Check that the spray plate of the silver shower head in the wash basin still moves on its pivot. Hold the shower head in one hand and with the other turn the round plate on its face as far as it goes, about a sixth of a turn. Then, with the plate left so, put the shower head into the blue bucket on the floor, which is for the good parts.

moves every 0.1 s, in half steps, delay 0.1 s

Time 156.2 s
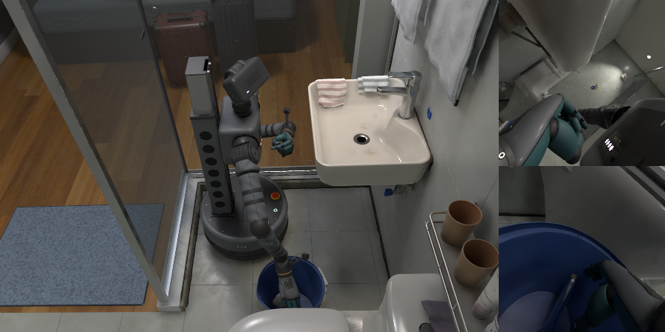C546 R512925453503599487524487404096t503492623i518604624m503604626r487601622l472586609e483819477 L499808568424484437435523572000t521456581i517450624m506457575r490460566l478461559e467851643

R500454498502500498500
R500438498506500499500
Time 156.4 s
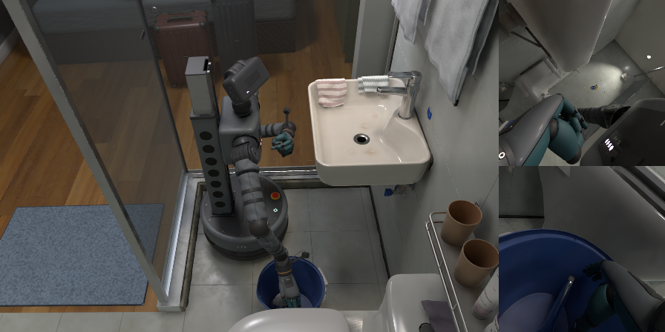C546 R512921453503599487524487404096t503492623i520606624m504606626r487601622l472586609e482816475 L499808568424484437435523572000t521456581i517450624m506457575r490460566l478461559e467851643

R500424498508500502500
R499414504509500504500
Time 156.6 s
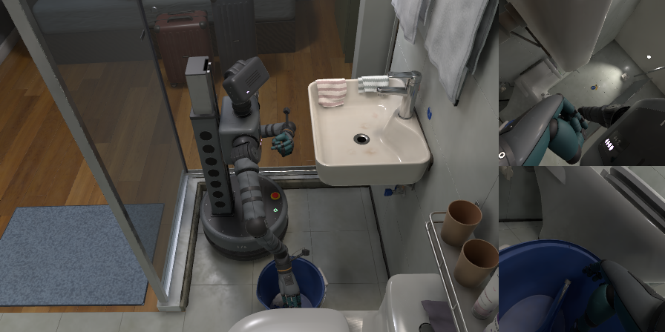C546 R512914453503599489524489404096t503492623i521606624m504606626r487601622l472586609e480810472 L499808567424484437435523572000t521456581i517450624m506457575r490460566l478461559e467851643

R498408510514500503500
R497404514516500503500
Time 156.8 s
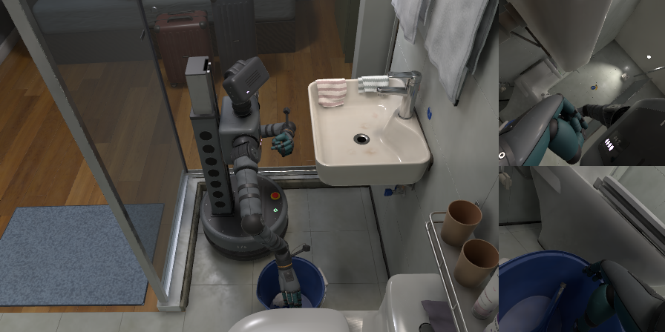C546 R512905453502600492524492403096t503492623i521605624m504606626r487601622l472586609e477801469 L499808567424484437435523572000t521456581i517450624m506457575r490460566l478461559e467851643

R499402516518500504500
R498404518517500506500
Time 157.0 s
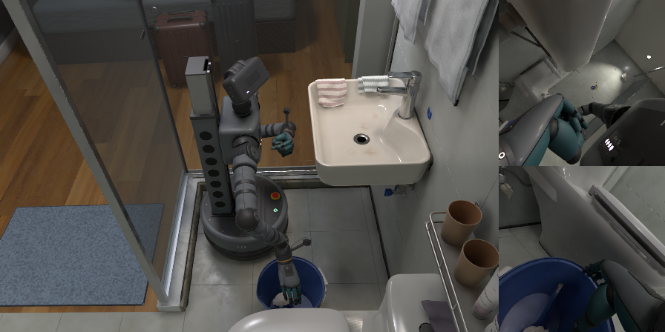C546 R512894455501600498524498403096t503492623i521605624m504606626r487601622l472586609e472791467 L499808567424484437435523572000t521456581i517450624m506457575r490460566l478461559e467851643

R496408518517500506500
R499420516516500503500e450440512
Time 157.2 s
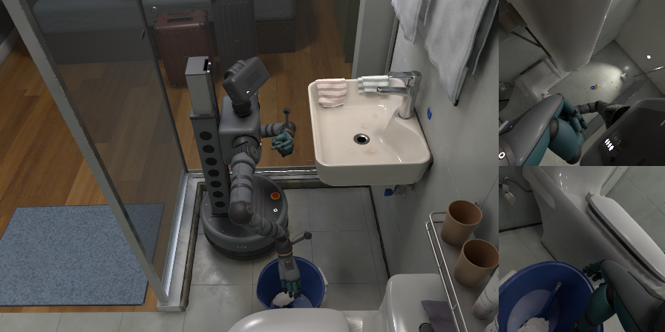C546 R512883457499600504524505403096t503492623i521605624m504606626r487601622l472586609e467782468 L499808567424484437435523572000t521456581i517450624m506457575r490460566l478461559e467851643

R498444512512500502500e465460511
R498470508508500502500
